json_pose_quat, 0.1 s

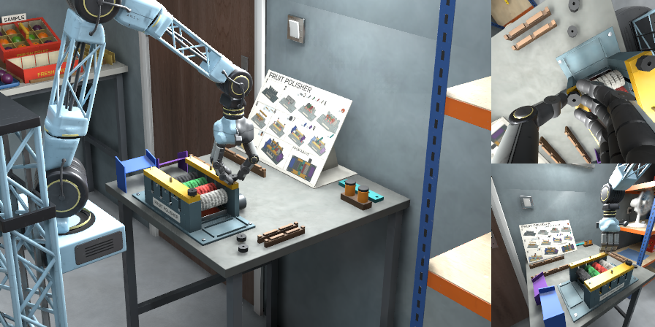R 539 -115 146, 0 1 -100, -84 54 1, 22, tips 0 -22 176, 30 14 177, 0 23 179, -30 13 177. Base. Camera -761 -1801 1104, 57 72 -40, 78 -62 0
{"arm": {"position": [0.539, -0.115, 0.146], "rotation": [0.000, 0.480, -0.877, -0.004], "gripper": 0.022, "thumb": [0.000, -0.022, 0.176], "index": [0.030, 0.014, 0.177], "middle": [0.000, 0.023, 0.179], "ring": [-0.030, 0.013, 0.177]}, "base": [0.000, 0.000, 0.000]}

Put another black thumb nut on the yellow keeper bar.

{"arm": {"position": [0.539, -0.115, 0.139], "rotation": [0.000, 0.480, -0.877, -0.003], "gripper": 0.007, "thumb": [0.000, -0.015, 0.173], "index": [0.030, 0.015, 0.177], "middle": [0.000, 0.010, 0.174]}}
